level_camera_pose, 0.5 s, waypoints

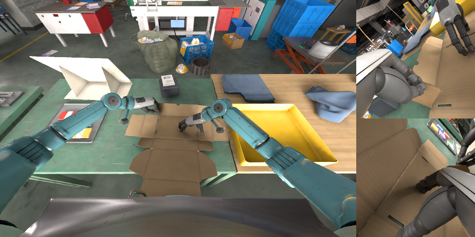R 73 561 322, 0 100 1, -99 0 11, 96, tips 15 -12 123, 21 106 124, 4 106 126. L -122 499 405, 30 94 17, -82 34 -45, 0, tips 14 -46 122, 21 -49 125, 5 -48 124. Base. Head 0 54. Camera 1378, 0 81 58, 100 0 0
R518640331500600501401500511096t500500500i500500500m500500500 L469625351530594517418534455000t500500500i500500500m500500500 B500500500 E500500

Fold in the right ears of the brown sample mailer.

R519643331504600499401504512096m497498502 L454619348534593516416538461000t507468481i497524486m500511493 E499500
